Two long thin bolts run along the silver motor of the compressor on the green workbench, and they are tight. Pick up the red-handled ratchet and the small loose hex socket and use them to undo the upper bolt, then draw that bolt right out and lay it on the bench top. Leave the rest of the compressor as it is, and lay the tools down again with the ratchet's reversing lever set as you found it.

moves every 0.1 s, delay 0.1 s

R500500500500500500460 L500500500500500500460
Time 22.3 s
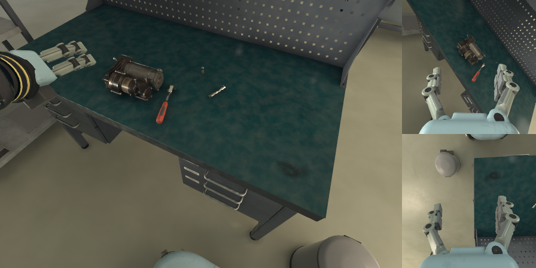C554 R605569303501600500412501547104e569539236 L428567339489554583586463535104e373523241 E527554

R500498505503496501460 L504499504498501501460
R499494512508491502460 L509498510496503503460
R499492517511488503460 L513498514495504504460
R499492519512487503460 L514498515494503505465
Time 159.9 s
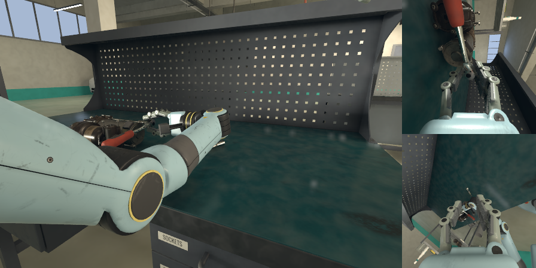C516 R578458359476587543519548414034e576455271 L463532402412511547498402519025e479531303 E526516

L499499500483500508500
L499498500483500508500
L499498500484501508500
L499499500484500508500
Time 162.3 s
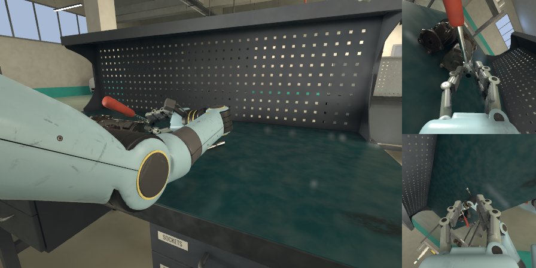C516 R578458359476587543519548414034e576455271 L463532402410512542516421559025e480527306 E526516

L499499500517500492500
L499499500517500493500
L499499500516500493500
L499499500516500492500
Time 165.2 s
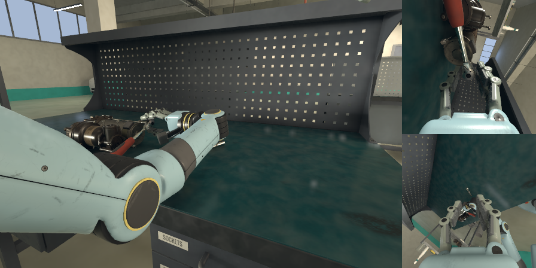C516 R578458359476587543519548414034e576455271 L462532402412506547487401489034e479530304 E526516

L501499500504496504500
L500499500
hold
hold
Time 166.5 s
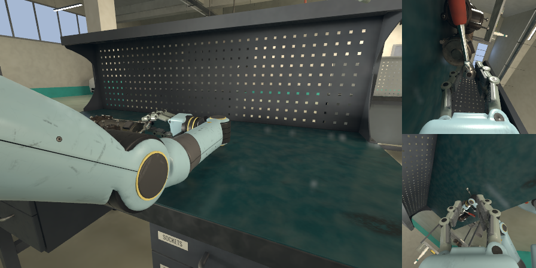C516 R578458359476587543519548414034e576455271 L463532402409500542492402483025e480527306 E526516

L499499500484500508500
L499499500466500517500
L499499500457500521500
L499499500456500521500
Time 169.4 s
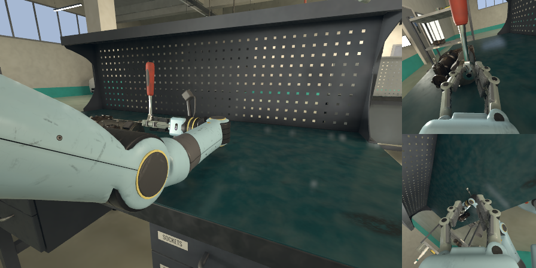C516 R578458359476587543519548414034e576455271 L462532402409501542542505591025e480527306 E526516

L499498500550500477500
L499498500550500476500
L499498500549500477500
L499498500548499477500
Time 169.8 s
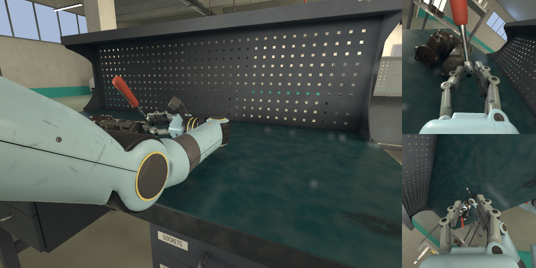C516 R578458359476587543519548414034e576455271 L462532402409500542530431565025e480527306 E526516

L499497500547499477500
L498497500547500477500
L498498499541500481500
L498498499507499497500
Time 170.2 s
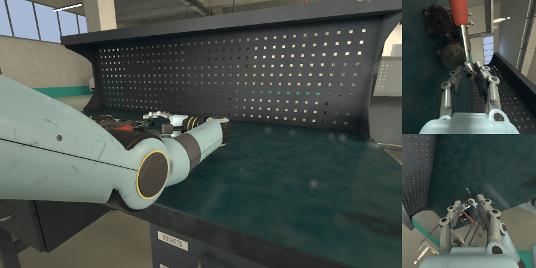C516 R578459359476587543519548414034e576455271 L462532403410500543501400502025e480527306 E526516

L498498499470499514500
L498498499453500523500
L498498499449500525500
L498498499449500525500
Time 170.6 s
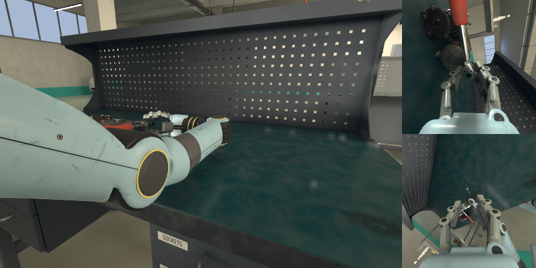C516 R578459359476587543519548414034e576455271 L462532403409501542518411541025e480526306 E526516

L498498499449501526500
L499498499449501526500
L499498500449501525500
L499498500449501525500
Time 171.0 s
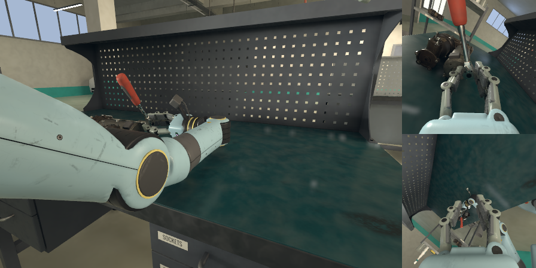C516 R578458359476587543519548414034e576455271 L462532402409501542540474588025e480526307 E526516

L499498500449501525500
L499498500449501525500
L499498500449501525500
L499498500449501524500
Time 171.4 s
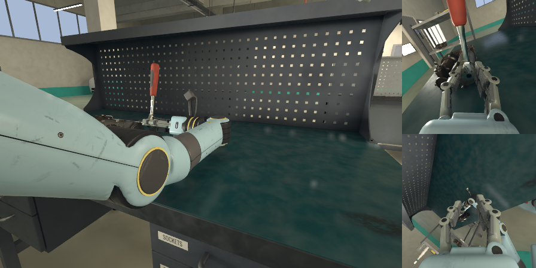C516 R578458359476587543519548414034e576455271 L462532402409500541535554576025e480526307 E526516

L499498500457501520500
L499498500492501504500
L499499500529501486500
L499499500548500477500
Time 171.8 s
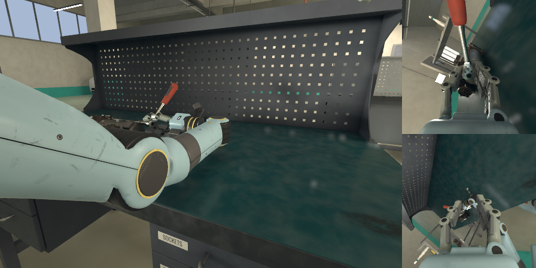C516 R578459359476587543519548414034e576455271 L462532402409500542524582552025e480527306 E526516

L499498500552500475500
L499498500551500475500
L499498500551500476500
L499498500551500476500
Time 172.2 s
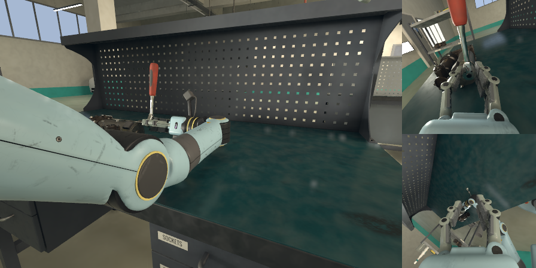C516 R578459359476587543519548414034e576455271 L462532402409501542542513590025e480527306 E526516

L499498500551500476500
L499498500551500475500
L499498499551500475500
L499498499551499476500
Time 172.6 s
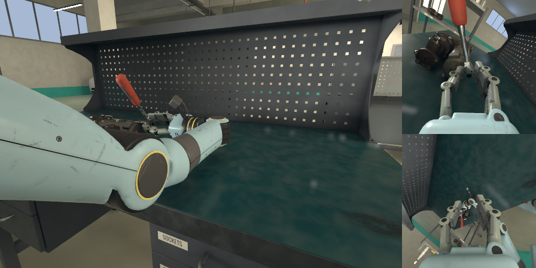C516 R578459359476587543519548414034e576455271 L462532403410501543532435569025e480527306 E526516

L499498499551499476500
L499498499551499476500
L499498499544499479500
L499498499509500495500
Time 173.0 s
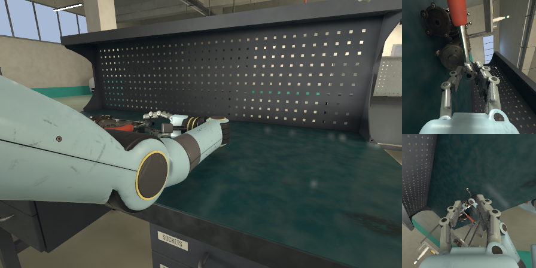C516 R578459359476587543519548414034e576455271 L462532403409500542502400503025e480526306 E526516

L499498499471500514500
L499499499453500523500
L499498499450500524500
L499498499450500525500
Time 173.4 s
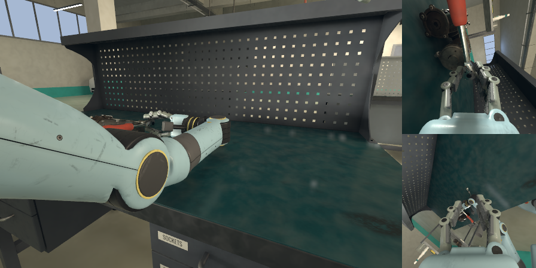C516 R578459359476587543519548414034e576455271 L462532403409501542519411542025e480526306 E526516

L499498499450500526500
L499498499450501525500
L499498499450501525500
L499499499450501525500
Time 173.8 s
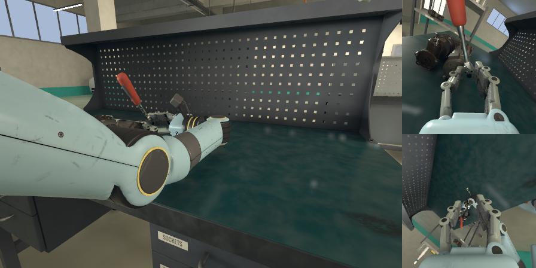C516 R578459359476587543519548414034e576455271 L462532403409501542540475588025e480526307 E526516

L499499499450501525500
L499499499450501524500
L499499499450501524500
L499499499450501524500
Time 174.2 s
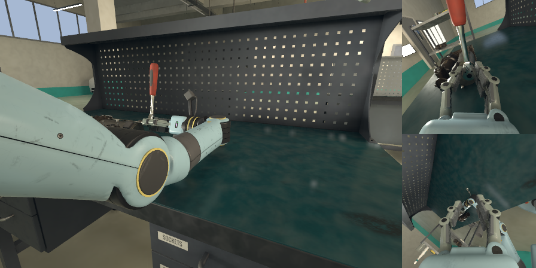C516 R578459359476587543519548414034e576455271 L462532403409501542535555576025e480526307 E526516

L499499498457500521500
L499499498492500504500
L499499498530500486500
L499499498548499478500
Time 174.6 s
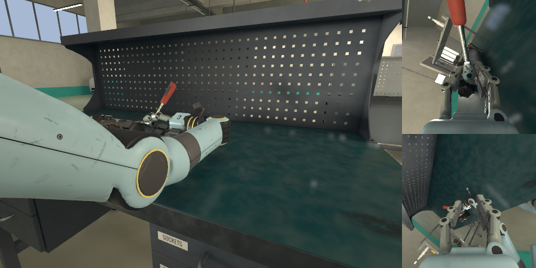C516 R578459359476587543519548414034e576455271 L462532403410501543525582552025e480527306 E526516

L499499498551499476500
L499499498552499475500
L499499498552499475500
L499499499551499475500
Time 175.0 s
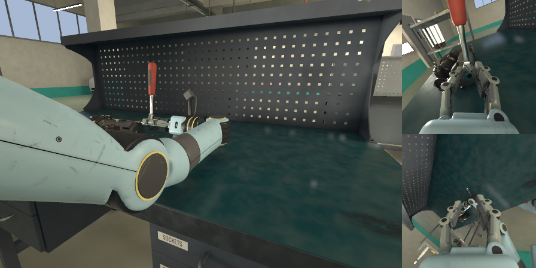C516 R578459359476587543519548414034e576455271 L462532403410500543542513590025e480527306 E526516

L499500499551499475500
L499500499551499475500
L499500499550499476500
L499500499549499476500
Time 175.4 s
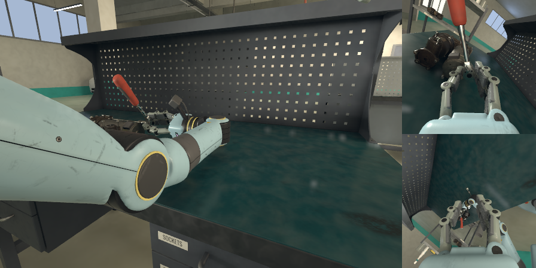C516 R578458359476587543519548414034e576455271 L462532403410500543532434568025e480527306 E526516

L499500499549499475500
L499500500550500475500
L499500500546500477500
L499499500528500486500
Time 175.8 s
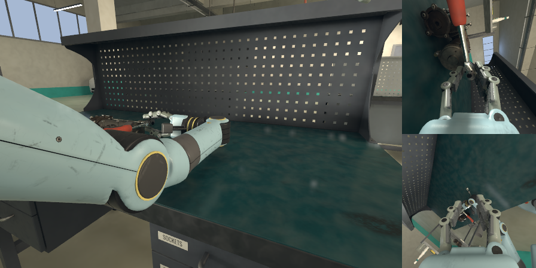C516 R578459359476587543519548414034e576455271 L462532402409499543502400502025e480527306 E526516

L500499500510500494500
hold
hold
L499499500480500509500
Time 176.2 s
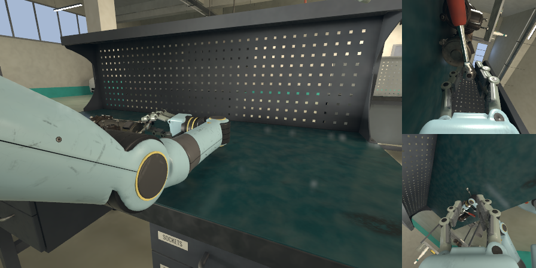C516 R578458359476587543519548414034e576455271 L462532402409500542493401485025e480527306 E526516

L499499500461500519500
L499499500453500522500
L500499500453500522500
L500499500453500522500
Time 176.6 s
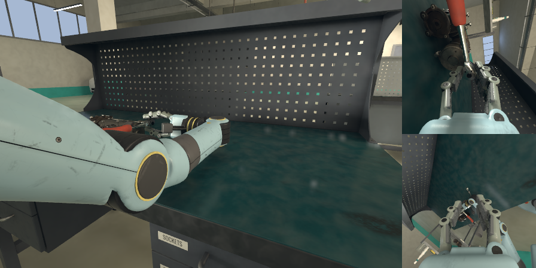C516 R578458359476587543519548414034e576455271 L462532403409500543518409538025e480527306 E526516

L500499500453500522500
L499500500454500523500
L499500499454500523500
L499500499453500522500
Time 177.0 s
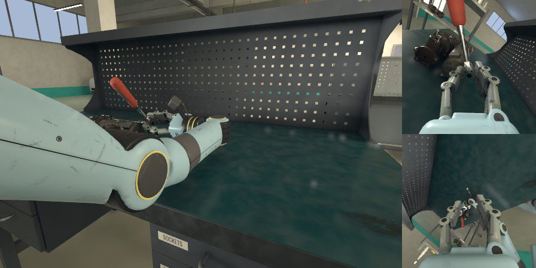C516 R578458359476587543519548414034e576455271 L462532403410500543540464584025e480527306 E526516

L500500499453499522500
L500500499454499523500
L500499499454500522500
L499499499454500522500
